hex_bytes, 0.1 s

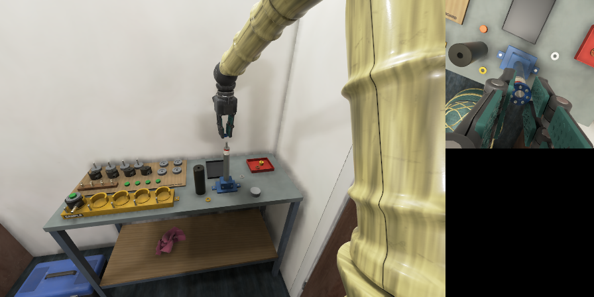R 10 321 684, 0 100 2, 96 0 28, 21. Head -25 31. Camera 619, 0 51 86, 100 0 0

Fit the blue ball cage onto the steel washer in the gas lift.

7FA8087F6800800800E6F800800
